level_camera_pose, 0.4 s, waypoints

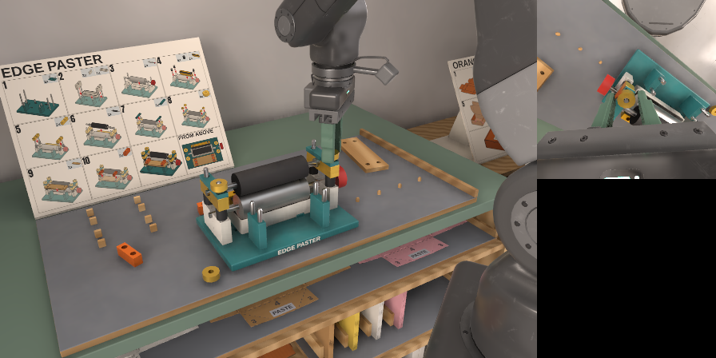R 96 358 757, 0 100 0, -38 0 -93, 33. Base. Camera 1319, -2 48 88, 100 4 0
R524590439500600500462500407033 B500500500

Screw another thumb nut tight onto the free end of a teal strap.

R523587439500600500464500407033
